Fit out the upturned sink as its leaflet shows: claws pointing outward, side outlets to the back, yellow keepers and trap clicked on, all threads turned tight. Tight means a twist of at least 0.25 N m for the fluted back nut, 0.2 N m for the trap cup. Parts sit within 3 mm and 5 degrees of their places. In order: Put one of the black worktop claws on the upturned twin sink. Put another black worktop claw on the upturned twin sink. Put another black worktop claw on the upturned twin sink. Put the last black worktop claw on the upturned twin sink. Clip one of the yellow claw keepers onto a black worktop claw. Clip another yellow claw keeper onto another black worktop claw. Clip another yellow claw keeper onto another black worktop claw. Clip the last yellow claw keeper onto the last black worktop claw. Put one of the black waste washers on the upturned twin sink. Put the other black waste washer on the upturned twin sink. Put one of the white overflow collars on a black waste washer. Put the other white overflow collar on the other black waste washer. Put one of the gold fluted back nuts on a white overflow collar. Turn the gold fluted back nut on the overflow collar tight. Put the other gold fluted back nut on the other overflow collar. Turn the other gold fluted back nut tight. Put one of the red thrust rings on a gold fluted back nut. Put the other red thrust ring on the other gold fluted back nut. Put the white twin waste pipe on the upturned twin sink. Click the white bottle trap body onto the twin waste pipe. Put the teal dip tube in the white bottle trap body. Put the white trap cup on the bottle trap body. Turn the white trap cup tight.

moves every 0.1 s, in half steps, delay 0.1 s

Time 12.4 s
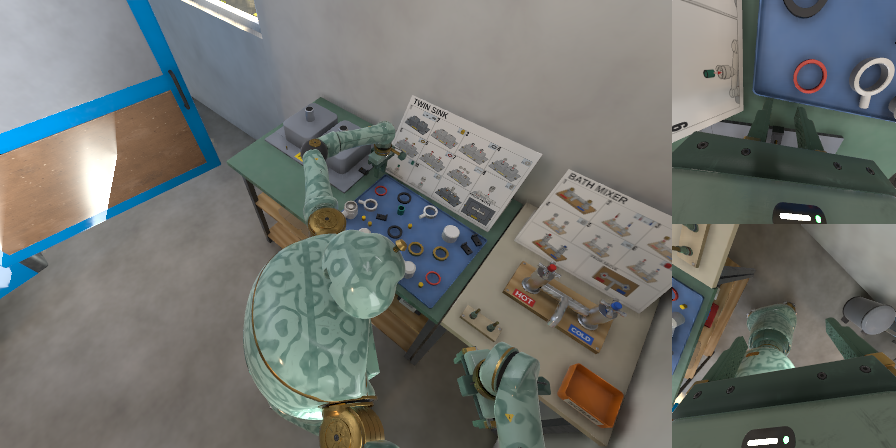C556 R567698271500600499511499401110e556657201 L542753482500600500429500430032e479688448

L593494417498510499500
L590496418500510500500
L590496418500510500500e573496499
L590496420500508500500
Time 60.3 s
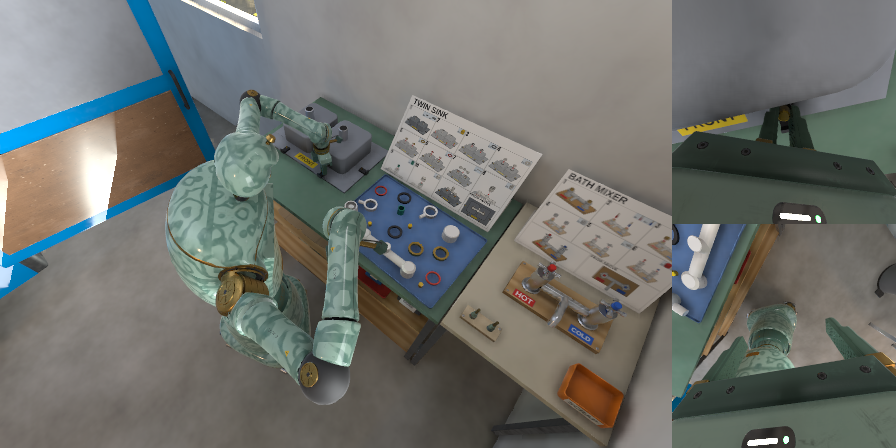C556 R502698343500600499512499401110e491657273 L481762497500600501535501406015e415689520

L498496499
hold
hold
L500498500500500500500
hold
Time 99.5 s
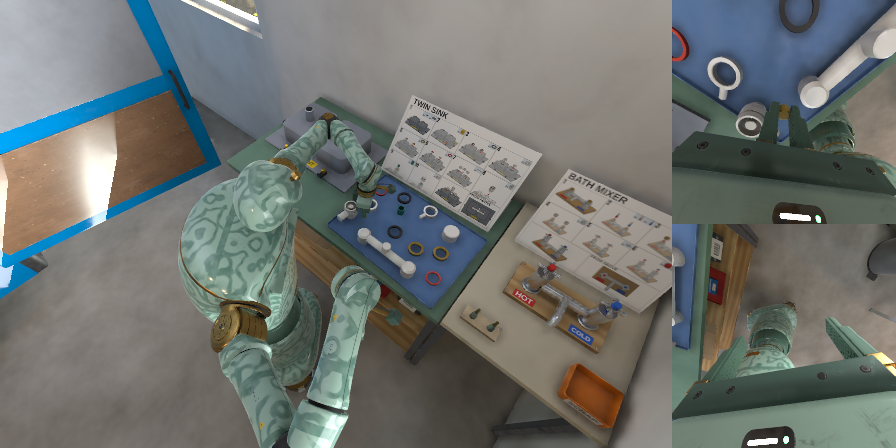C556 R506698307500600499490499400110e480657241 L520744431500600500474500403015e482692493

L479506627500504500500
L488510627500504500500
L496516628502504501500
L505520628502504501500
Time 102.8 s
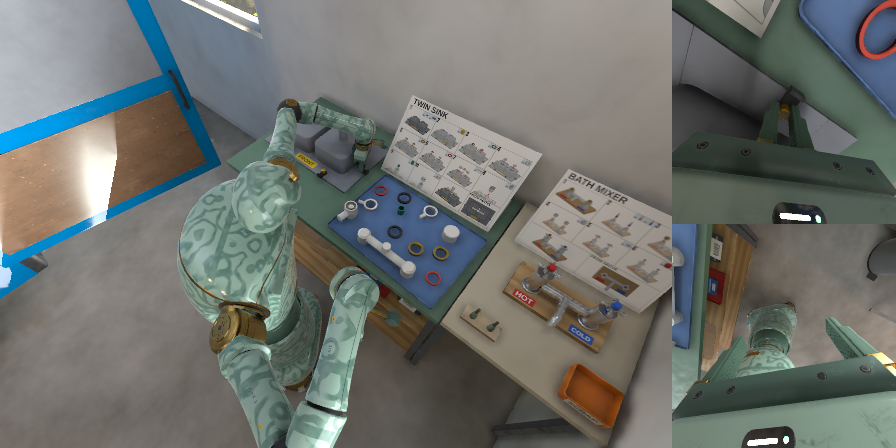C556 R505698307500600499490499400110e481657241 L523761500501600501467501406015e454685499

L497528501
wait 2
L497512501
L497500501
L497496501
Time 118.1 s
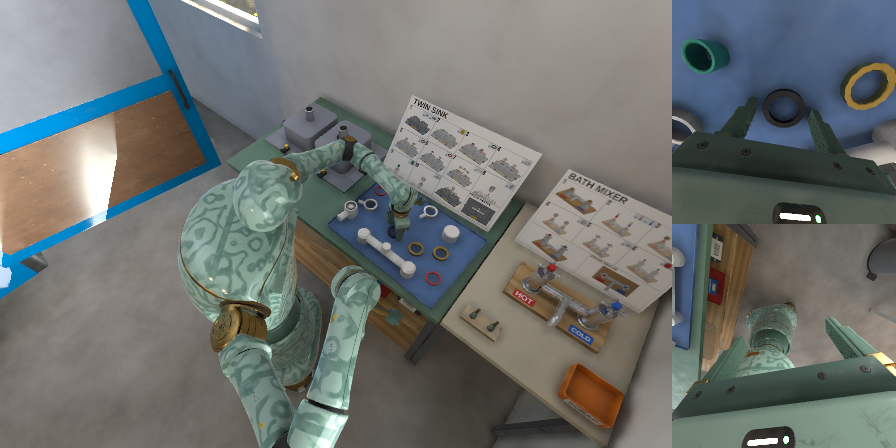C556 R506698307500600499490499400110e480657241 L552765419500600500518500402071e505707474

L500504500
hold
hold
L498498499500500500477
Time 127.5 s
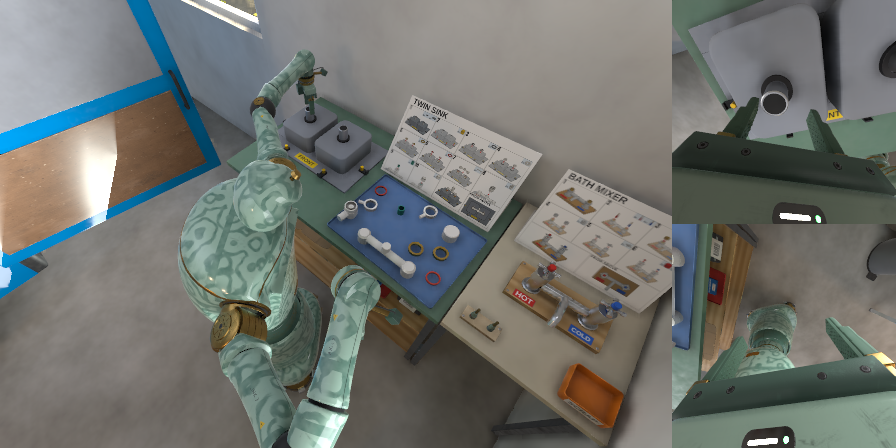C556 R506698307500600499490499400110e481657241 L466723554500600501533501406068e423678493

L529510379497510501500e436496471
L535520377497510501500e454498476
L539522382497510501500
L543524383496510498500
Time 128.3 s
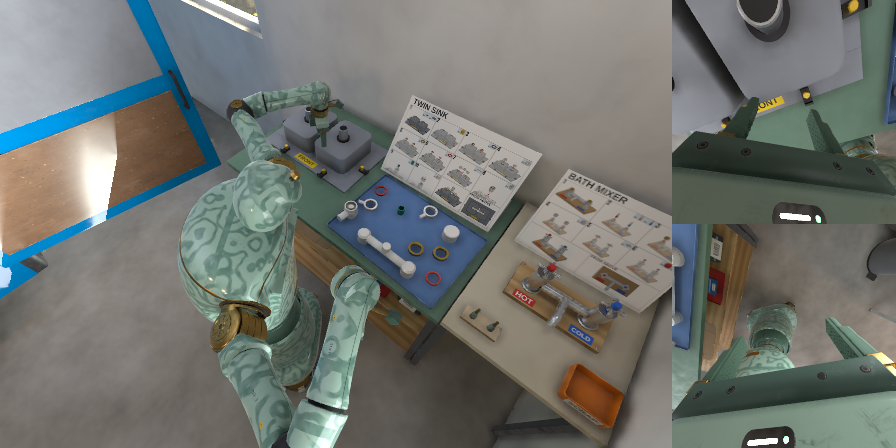C556 R506697307500600499490499400110e481657241 L483730506500600501520501402069e414676489

L565524393498510499500e554500527
L567524397498510499500e569504532
L569528402496510500500e584508532
L572530405497510501500e598518532
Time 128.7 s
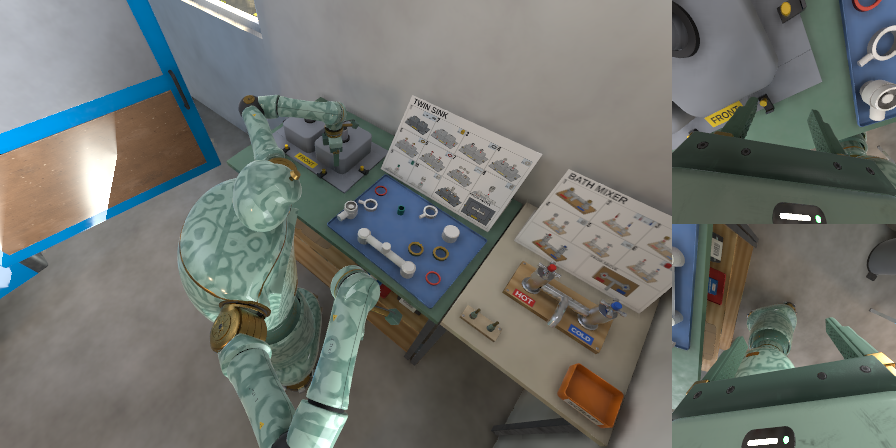C556 R506698307500600499490499400110e480657241 L497735484500600502513502401071e429676495

L577534410498508499500
L580536411499510497500
L577540419498510499500
L575546427500508500500
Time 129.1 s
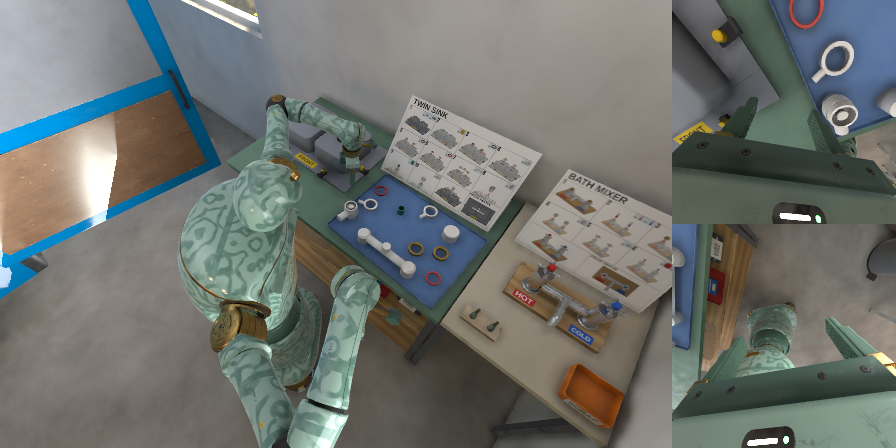C556 R506698307500600499490499400110e481657241 L512741467500600501507501400071e447681499

L566548438500506500500
L552544454499504497500
L537536467499504497500
L525526479
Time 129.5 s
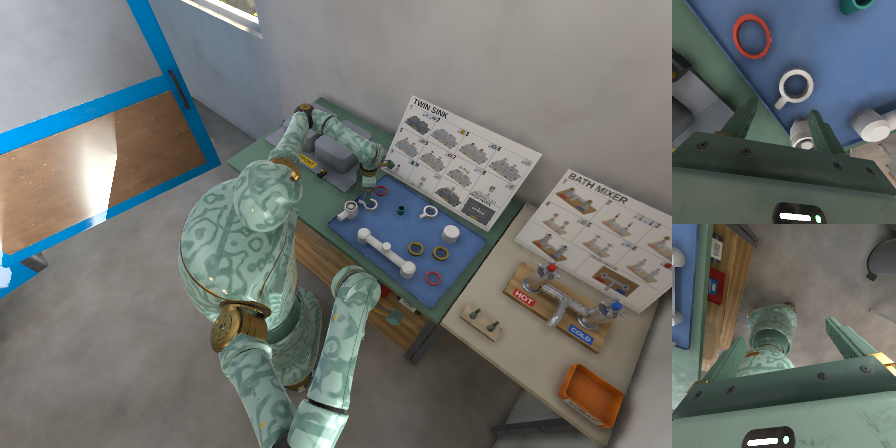C556 R506698307500600499491499400110e481657241 L527752453499600501502501400071e471691496

L515516487
hold
hold
hold
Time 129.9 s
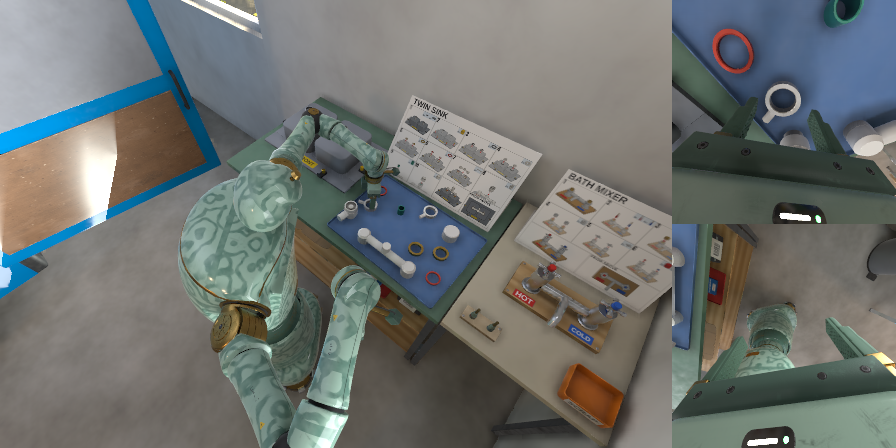C556 R506698307500600499490499400110e480657241 L530755451500600500501500400071e474693496

hold
L499518502
L501536503
L502540501
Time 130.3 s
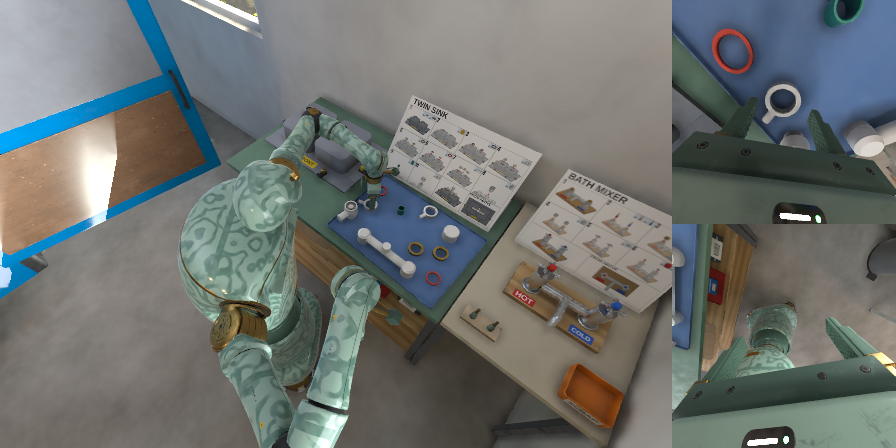C556 R506698307500600499490499400110e480657241 L530757451500600500501500400071e474693496

L500534500
L498524499
L498514499
L500506500
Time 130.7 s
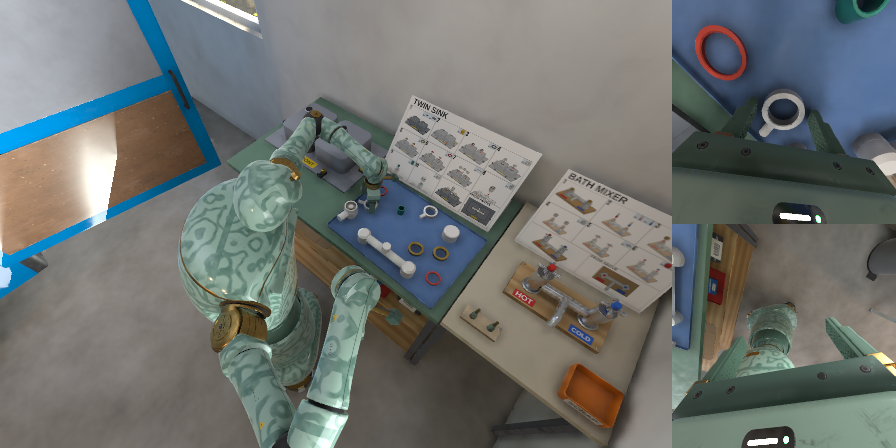C556 R506698307500600499490499400110e480657241 L530765451500600500501500400071e475695495

hold
hold
L497498501499500497476
hold
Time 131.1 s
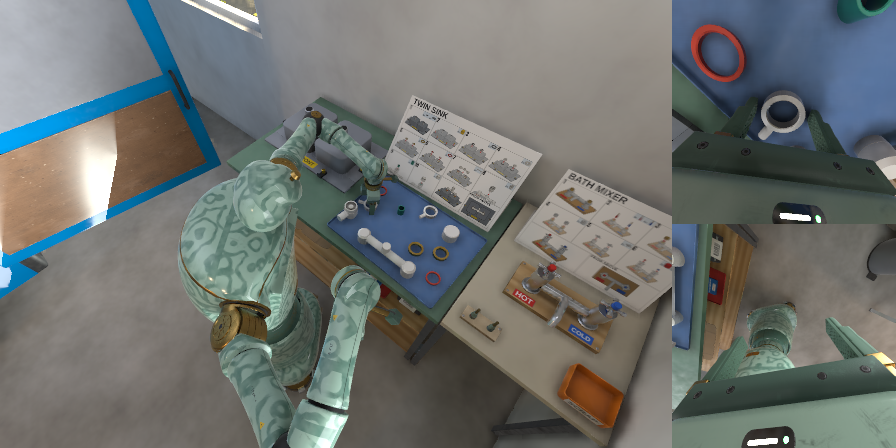C556 R506698307500600499490499400110e480657241 L530765451500600500501500400066e475695495

L500500500500500500500
hold
hold
hold
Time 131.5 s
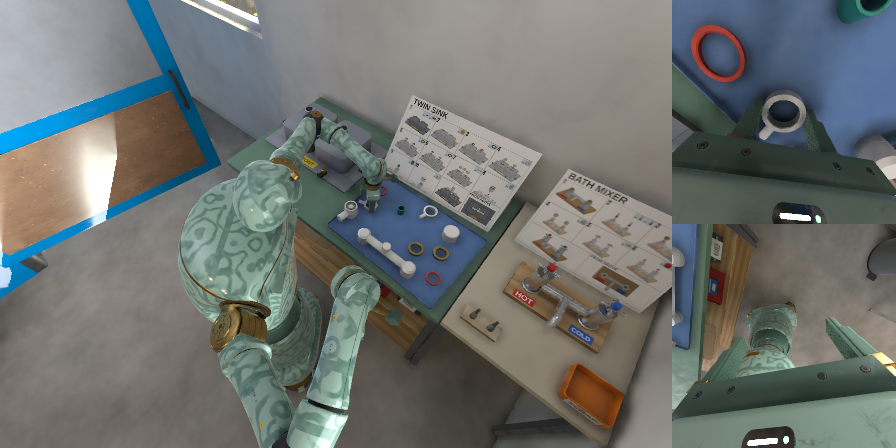C556 R506698307500600499490499400110e480657241 L530765451501600500501500400055e475695495

L497484501
L496466505500504500500
L490446526500522500500
L483434552500542500500
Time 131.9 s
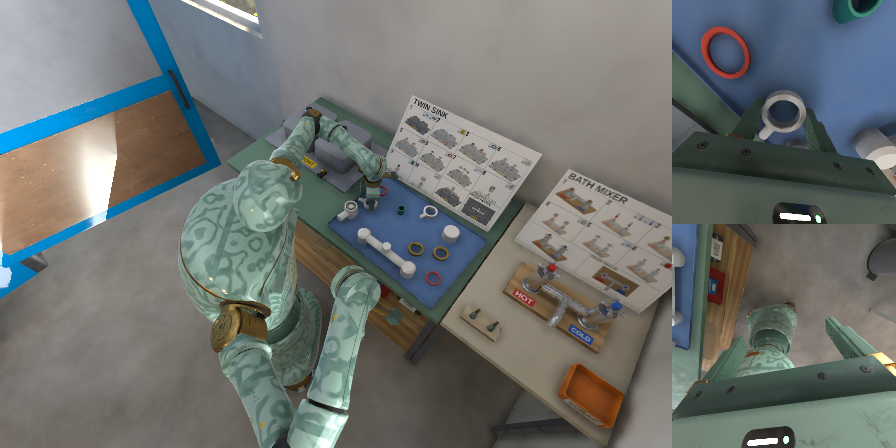C556 R506698307500600499490499400110e480657241 L529759453501600500495500400055e472693496

L476434571500556500500
L472444580500562500500
L472448584500566500500
L472448584502568501500e441480504
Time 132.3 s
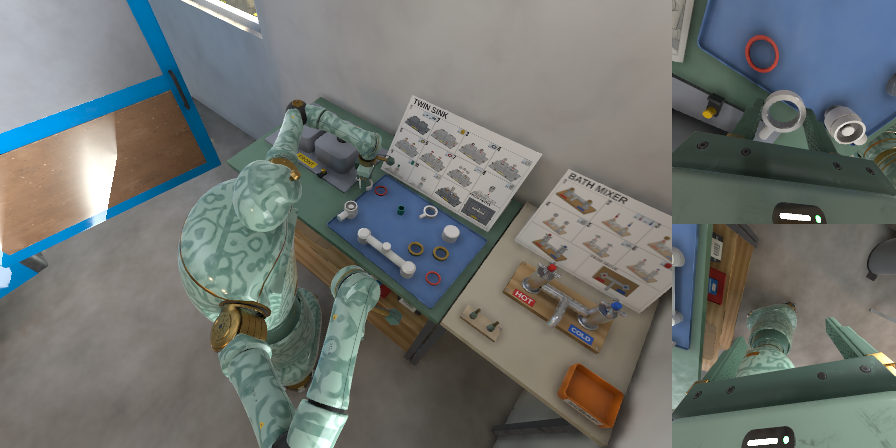C556 R506698307500600499490499400110e480657241 L524747468501600500457500410055e461686498

L472448584502568501500
L472450584500568500500
L471452581500566500500
L471452581503568499500
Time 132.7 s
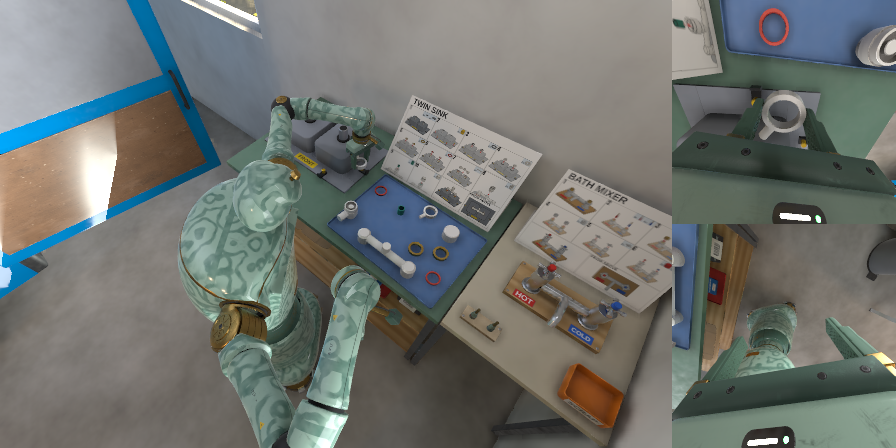C556 R506698307500600499490499400110e480657241 L518736486500600499419500442055e448682499

L472452584503568499500
L472454584500566500500e477508498
L474456580500564500500
L476460575503560499500
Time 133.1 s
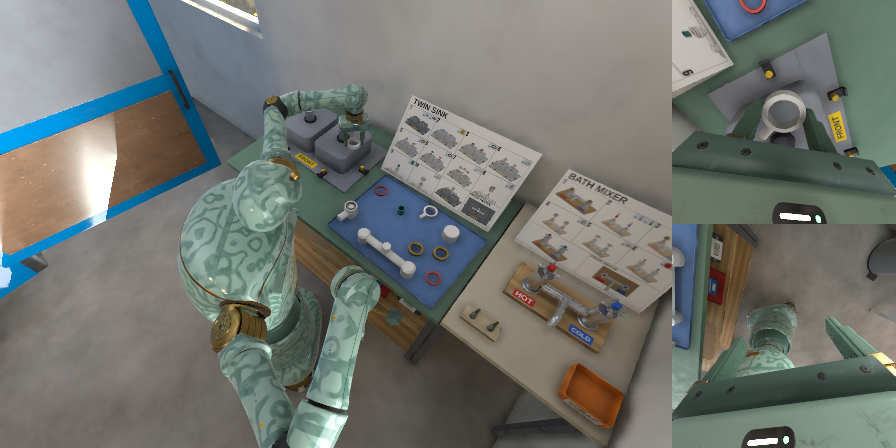C556 R506698307500600499490499400110e480657241 L512725506500600499400500494055e441682498

L480468563503552499500
L483478552503542499500
L488486536502530501500
L492492523502518501500
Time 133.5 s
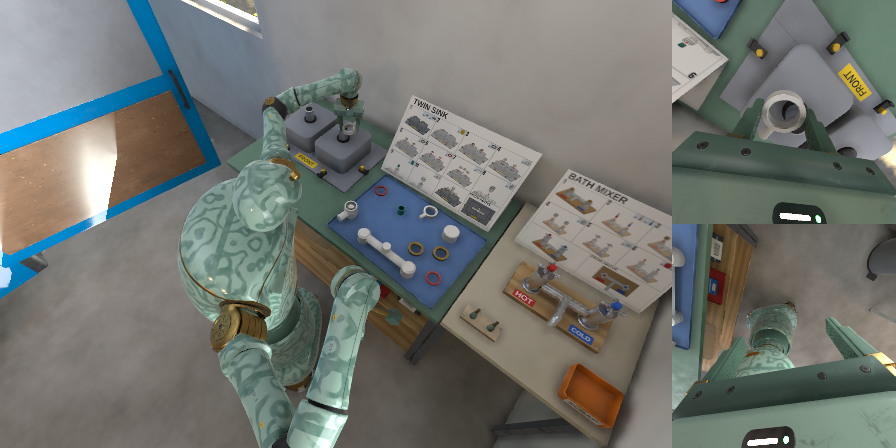C556 R506698307500600499490499400110e480657241 L508720517501600500403501524055e440682498

L496496509500508500500
hold
hold
L492508516502500501500
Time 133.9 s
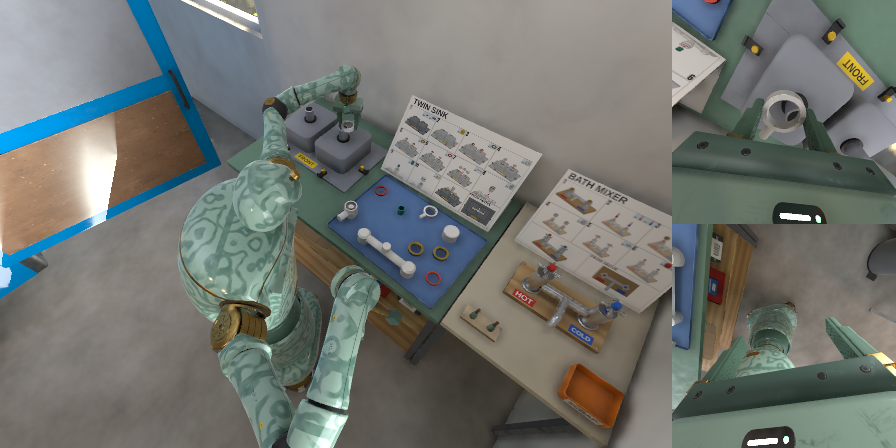C556 R506698307500600499490499400110e480657241 L507719519500600500404500529055e440682498

L483518532
L479522536
L480520533e496514500
L486514525
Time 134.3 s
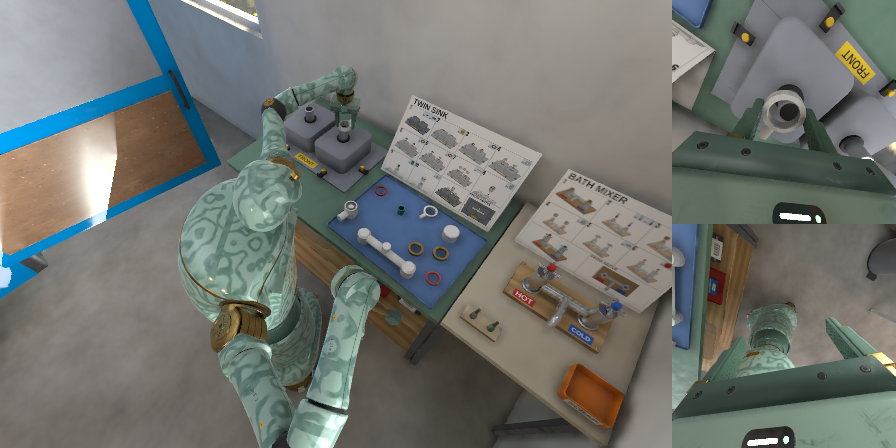C556 R506697307500600499490499400110e480657241 L504723525500600500404500529055e439683498

L491510516
L494510508
L498510504500498500500
L500514500
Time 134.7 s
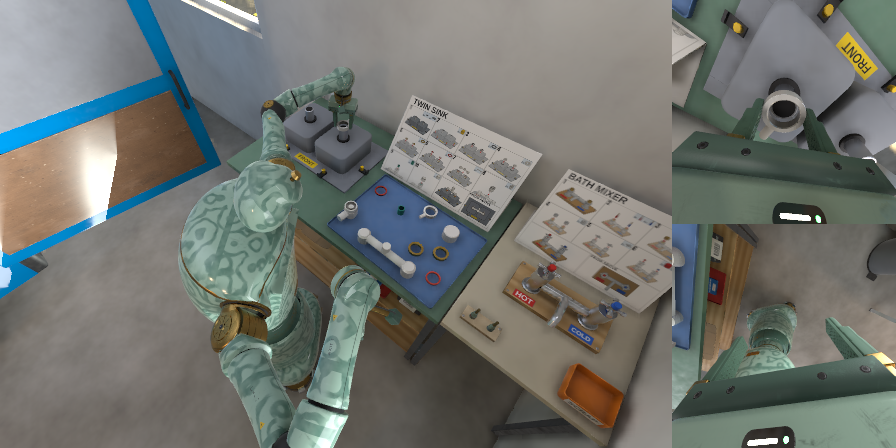C556 R506697307500600499490499400110e481657241 L502726528500600500404500529055e438685498

L501514498
L498508499
hold
hold
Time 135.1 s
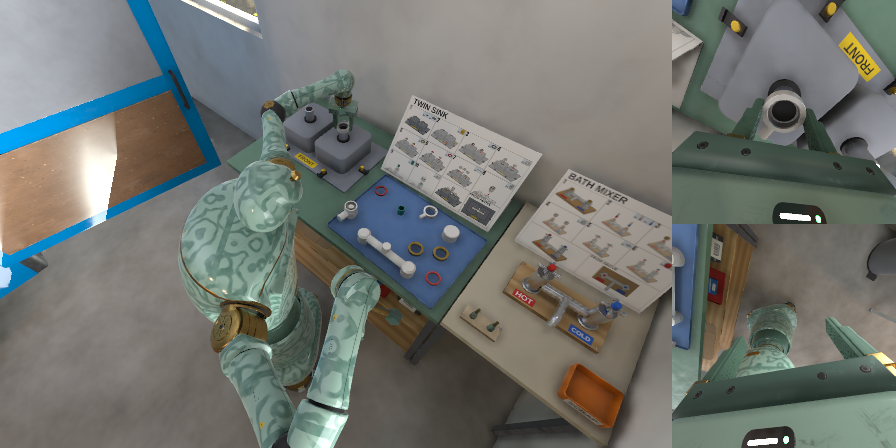C556 R506698307500600499490499400110e481657241 L502728528500600500404500529055e438686498

hold
L500518500
L500538500
L500544500
L498540499
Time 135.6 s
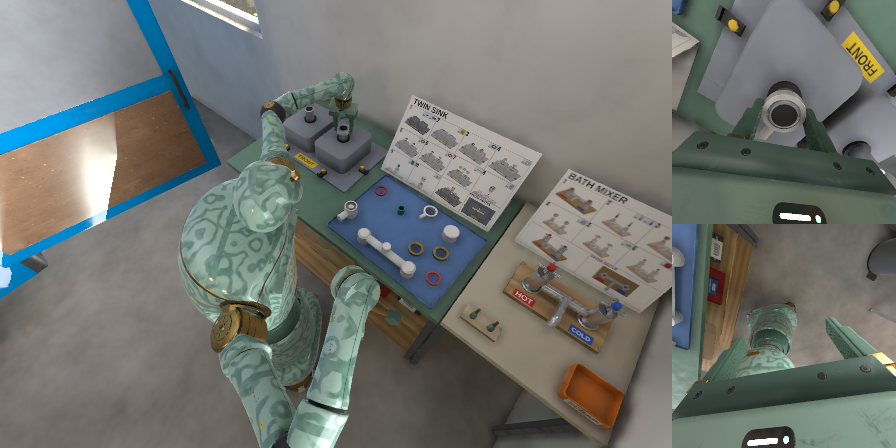C556 R506698307500600499490499400110e481657241 L502734528499600500404499529055e437687498

L498532499
L500520500
L500508500
hold
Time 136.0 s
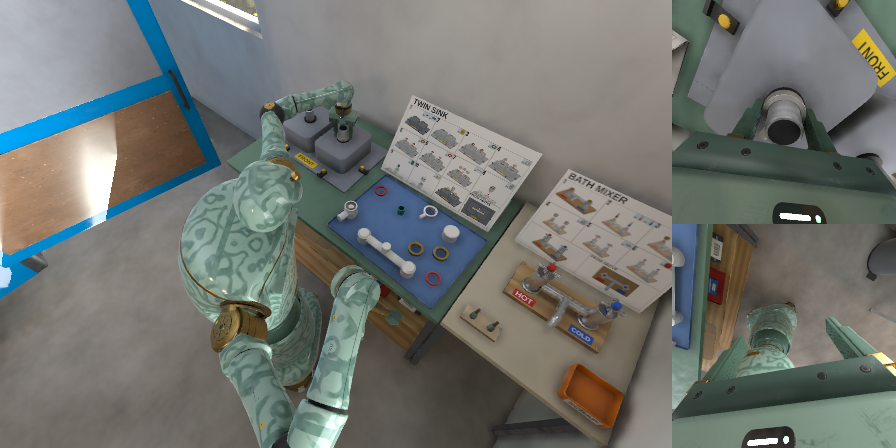C556 R506697307500600499490499400110e481657241 L502739528499600500404499529055e437687498

hold
L500500500
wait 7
L500500500500500500511
hold
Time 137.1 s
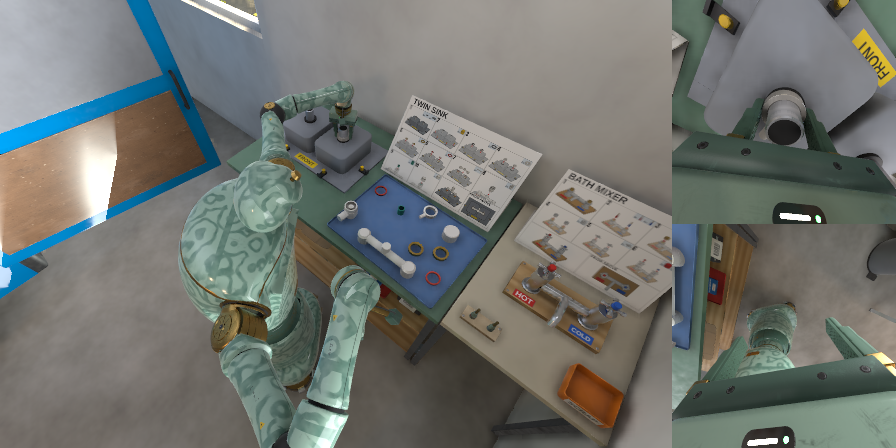C556 R506698307500600499490499400110e481657241 L502739528499600500404499529063e437687498

hold
hold
L498494499
L498480499
L498462499
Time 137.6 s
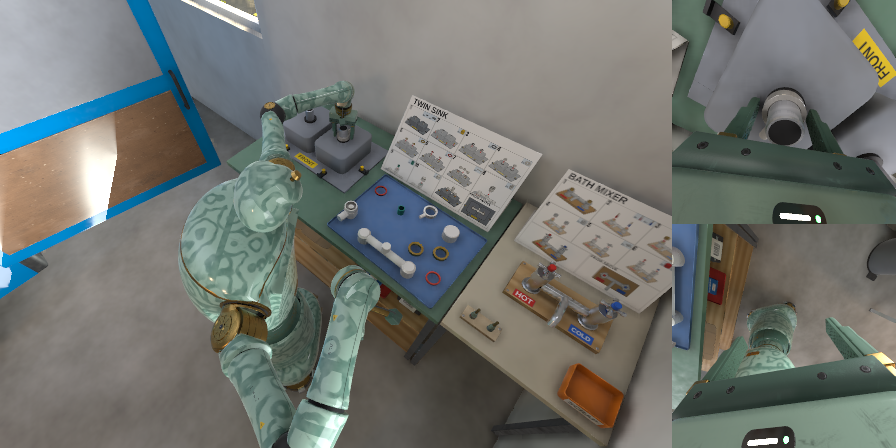C556 R506698307500600499490499400110e481657241 L502739528499600500404499529066e437687498

L500440500
L505428494
L532440469
L561462440500502500500
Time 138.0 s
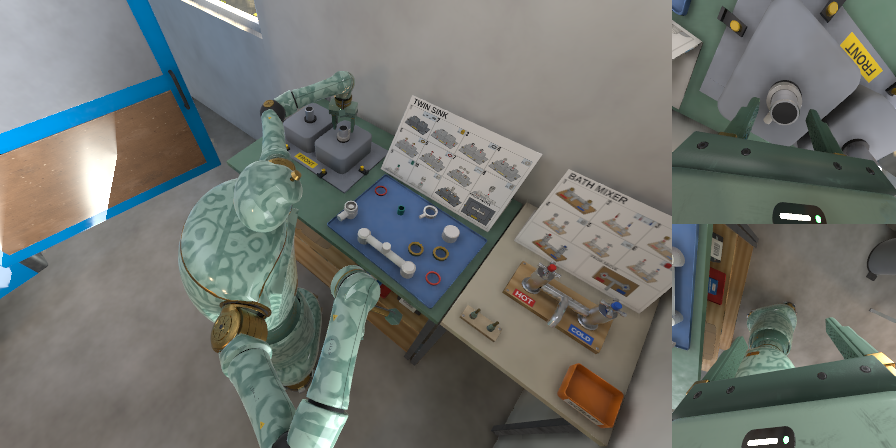C556 R506697307500600499490499400110e481657241 L503727528500600500404500529066e438684498

L578488421
L583508415500502500503
L583522415
L583532415500502500500
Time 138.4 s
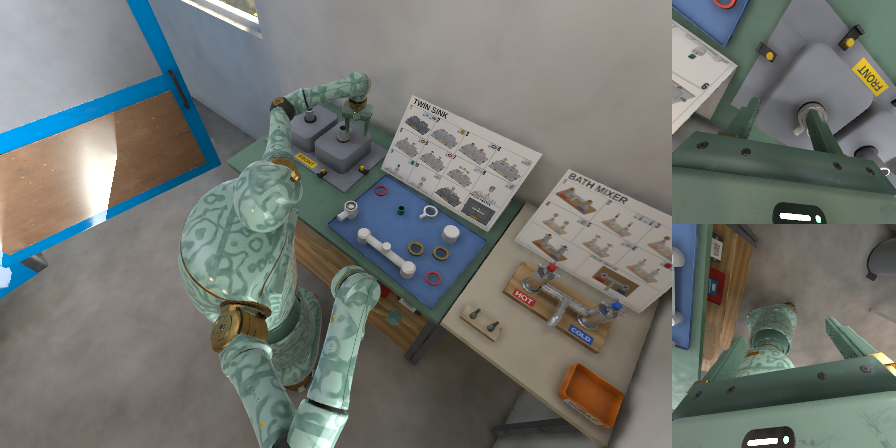C556 R506698307500600499490499400110e481657241 L520724510500600501405499530069e452684499

L583536415
L584536418
L581536419
L583536415500502500500
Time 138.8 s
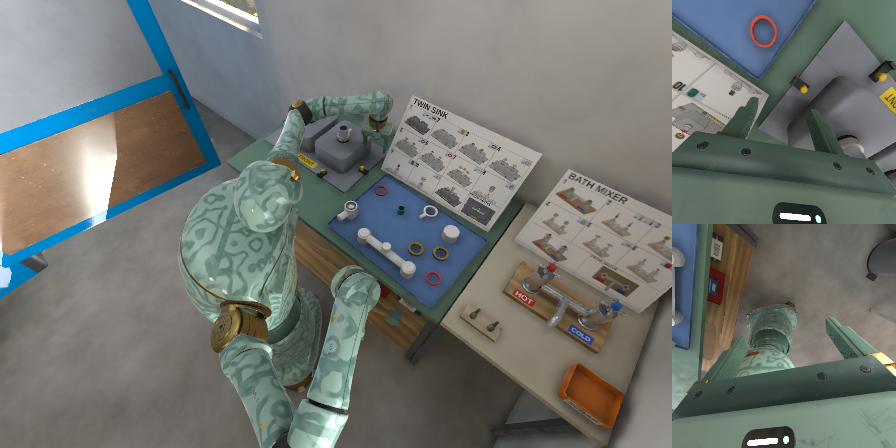C556 R506698307500600499490499400110e481657241 L539732492499600501405499530069e470688497

L582536417e586518471
L585536416501502498500
L584534418
L581536419501502498500
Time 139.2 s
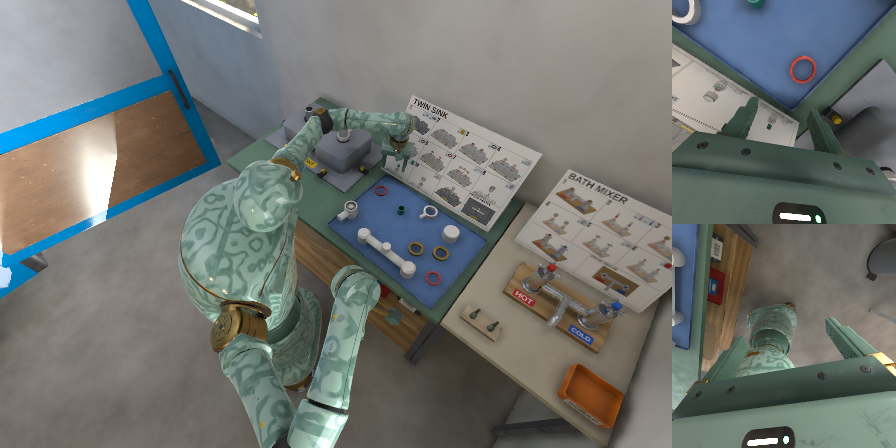C556 R506697307500600499490499400110e481657241 L555739476499600501405499531069e485692491

L584536418
L583534419
L581534420501502498500
L575532427
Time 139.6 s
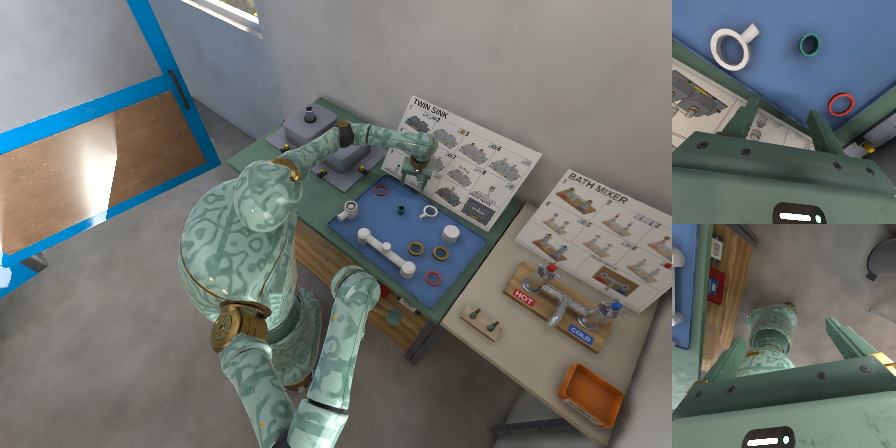C556 R506698307500600499490499400110e481657241 L575749456499600501405498532069e509698473

L563526439
L550520453
L535514468
L521508483
